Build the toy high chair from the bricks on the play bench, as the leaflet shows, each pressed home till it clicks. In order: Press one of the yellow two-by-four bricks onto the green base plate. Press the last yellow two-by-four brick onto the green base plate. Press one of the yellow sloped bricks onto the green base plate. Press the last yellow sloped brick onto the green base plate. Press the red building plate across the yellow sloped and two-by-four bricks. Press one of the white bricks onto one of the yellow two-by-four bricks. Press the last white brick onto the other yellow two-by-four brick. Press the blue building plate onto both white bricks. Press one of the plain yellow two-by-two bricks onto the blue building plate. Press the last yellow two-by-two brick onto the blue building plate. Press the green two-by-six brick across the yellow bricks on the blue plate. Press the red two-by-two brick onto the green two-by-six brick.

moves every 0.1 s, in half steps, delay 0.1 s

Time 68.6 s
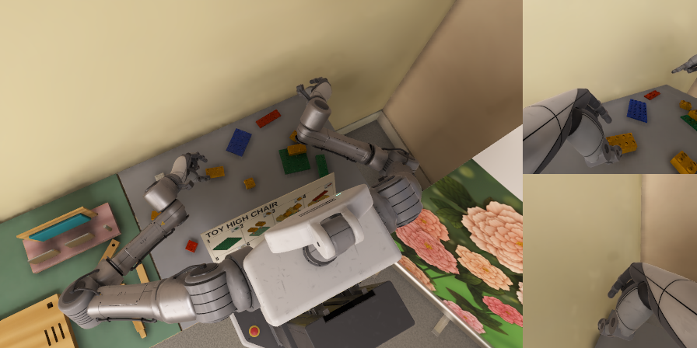C571 R553804437459573555580500560026t514521634i516580635m507547580r489543571e626798357 L465816362562577515523500403029t514480634i517418635m507453580r489457571e399769251

L522534505500506500500
L524534505500506500500
L521530502
L515518501
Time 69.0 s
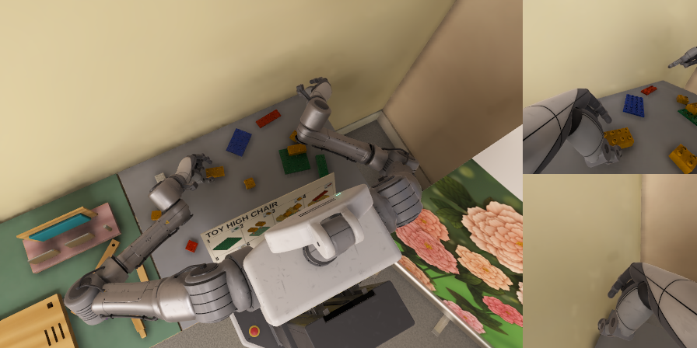C571 R553804437459573555580500560026t514521634i516580635m507547580r489543571e626798357 L469823363563577512519500402029t514480634i517418635m507453580r489457571e401773254

L510512498
L505506498
L503502499
hold
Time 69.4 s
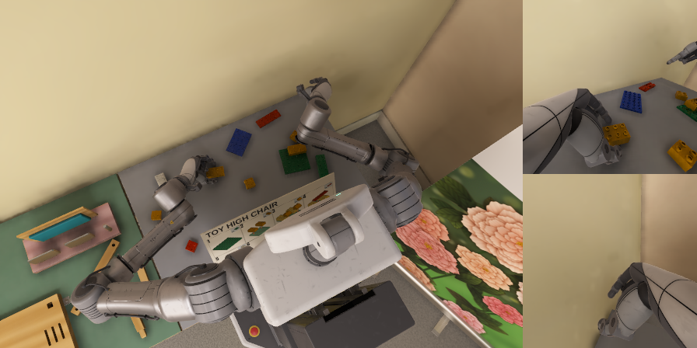C571 R553804437459573555580500560026t514521634i516580635m507547580r489543571e626798357 L472826363563577512518500402029t514480634i517418635m507453580r489457571e403776254

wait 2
Lt500497500i499503500
Lt501496500i500504500
Lt501496500i500505500
Lt501496500i500505500
